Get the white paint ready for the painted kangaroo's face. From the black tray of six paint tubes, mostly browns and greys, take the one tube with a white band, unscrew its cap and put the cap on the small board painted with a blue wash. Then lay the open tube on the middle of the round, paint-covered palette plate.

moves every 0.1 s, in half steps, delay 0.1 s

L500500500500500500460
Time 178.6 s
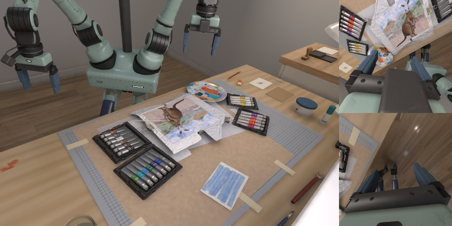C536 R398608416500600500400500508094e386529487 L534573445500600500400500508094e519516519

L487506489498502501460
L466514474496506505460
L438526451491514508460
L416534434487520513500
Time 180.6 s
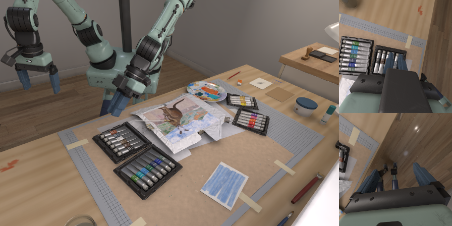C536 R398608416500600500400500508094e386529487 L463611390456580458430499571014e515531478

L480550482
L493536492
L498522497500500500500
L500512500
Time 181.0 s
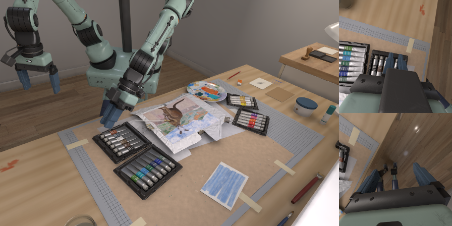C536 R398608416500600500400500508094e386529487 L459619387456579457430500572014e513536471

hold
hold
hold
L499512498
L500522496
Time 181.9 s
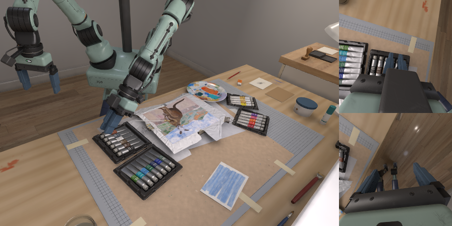C536 R398608416500600500400500508094e386529487 L458625386456579457430500572014e513539468

L499536494
L498528497
L499516498
hold
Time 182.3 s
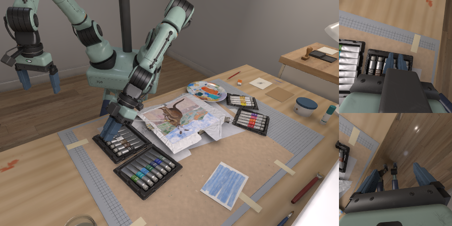C536 R398608416500600500400500508094e386529487 L458632385455579458431500573014e513543464

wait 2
L500502500
L500506500
L500512500
L500514500
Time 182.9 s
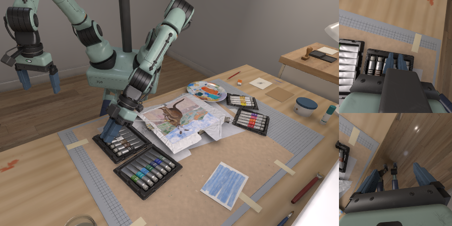C536 R398608416500600500400500508094e386529487 L458633385455579458431500572014e513544464

L500514500
L500512500
L500512500
L500514500
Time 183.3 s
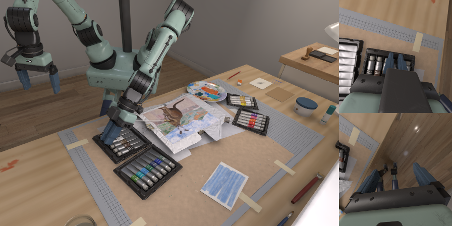C536 R398608416500600500400500508094e386529487 L458635385455579458431500572014e513545463

L500514500
hold
L500502500
hold
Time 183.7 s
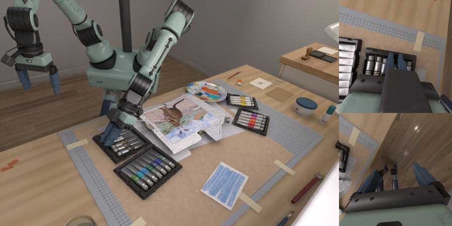C536 R398608416500600500400500508094e386529487 L458637385455579458431500572014e513546462

hold
hold
L500500500500500500486
hold
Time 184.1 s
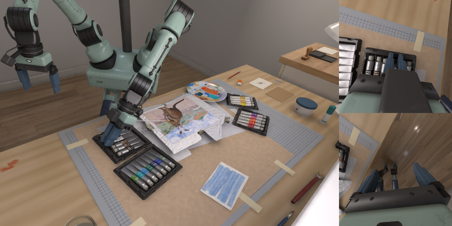C536 R398608416500600500400500508094e386529487 L458637385455579458431500572014e513546462

hold
hold
L500494500
L500482500
L502462499
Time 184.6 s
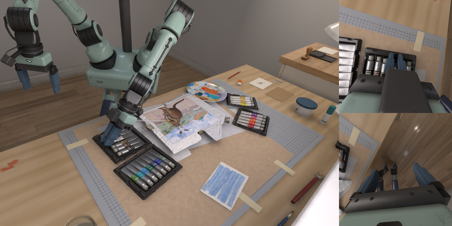C536 R398608416500600500400500508094e386529487 L458637385455579458431500572012e513546462

L502442499
R511496496497504495460 L507428500503494505500
R535490488494510487460 L513422502507482512500
R564482478491520473460 L518424503514466524500
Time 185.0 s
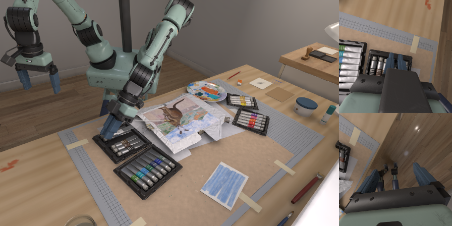C536 R399608416501600499400501509079e386529487 L459627385455578457430498571012e513542466

R589476470490528460471 L520428502522450536500
R600472465488536449500 L523436500529440544500
R604470463489540443500 L523444500531438547500
R599470464492540440500 L526450501532438549500
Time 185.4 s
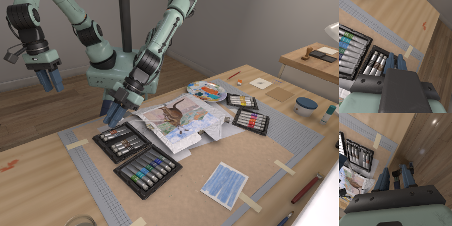C536 R414604411524597491406525525035e386529487 L462615385452575454415474546012e515536472

R596468466495538438500 L524454502531438551500
R591468469497538437500 L527456502534440552500
R590466471500536434500 L527458502534442552500
R588466472502534433500 L529458501535444554500
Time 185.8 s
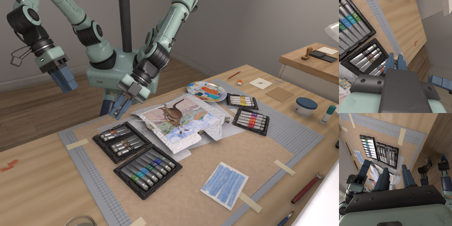C536 R430599405553582479430557543035e384529487 L467607385448569449418443507012e518532477

R588466472505530431500 L531460500535444554500
R590464471508528432500 L533458501536444556500
R593464472510524431500 L536460502536446556500
R595460476511520433500 L537460503536448556500
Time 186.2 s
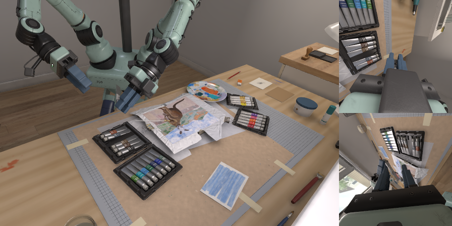C536 R446593401577557470465576555035e381532486 L472600386445563445444423469012e521530482

R594462478512516434500 L540460504535454554500
R586462483511512444500 L539462502531460547500
R571470490509510457500 L536468502525468538500
R549478496507506473500 L527476502516478527500
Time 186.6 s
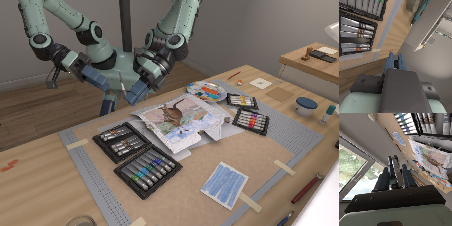C536 R462587397589528465499579562035e378539479 L479593386442556441481421442012e522527487

R528488500
hold
R502498499499500498500
R500500500
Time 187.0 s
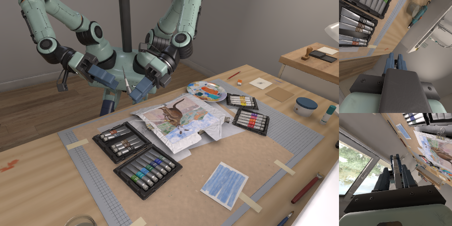C536 R466584397591521464507577564035e378542477 L481591386441554440493423437012e523526489

hold
hold
R508498502500500500497
R519494505
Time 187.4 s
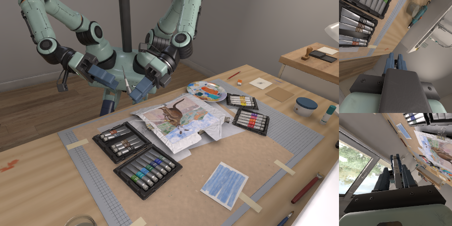C536 R466584397591521464508577563035e378542477 L481591386441554440492423437012e523526489

R528492509500500500497
R533490508
R527492507500500500497
R525492506
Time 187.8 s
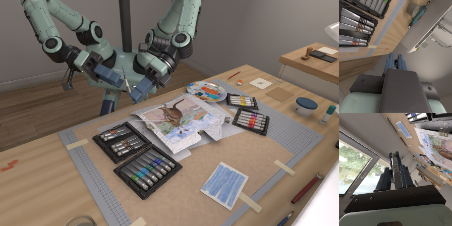C536 R471583398591521464508577563026e379541476 L481591386441554440492423437012e523526489

hold
hold
hold
R500500500500500500497
